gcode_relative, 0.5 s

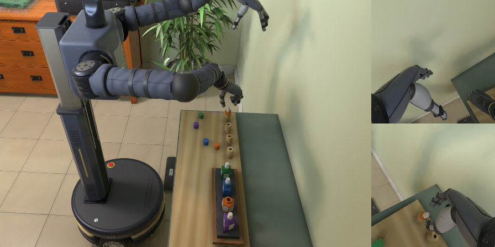R 577 7 125, 1 0 -100, 91 42 1, 37, tips 15 21 124, 24 72 125, 6 73 126, -10 40 66, -21 39 60. L 625 76 451, 0 0 -100, -100 0 0, 96, tips 15 12 123, 21 -106 124, 4 -106 125, -13 -107 122, -28 -104 102. Base. Camera 399 -1105 985, -1 75 -66, 100 3 2

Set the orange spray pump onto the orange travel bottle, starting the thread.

T1 G91 G1 X-0.6 Y-1.1 Z-27.2 A0.1 B0.5 C0.1 S35.6
T1 M100 (thumb) 0.0 1.6 0.0
T1 M100 (index) 0.0 -1.5 0.0
T1 M100 (middle) 0.0 -1.9 0.0
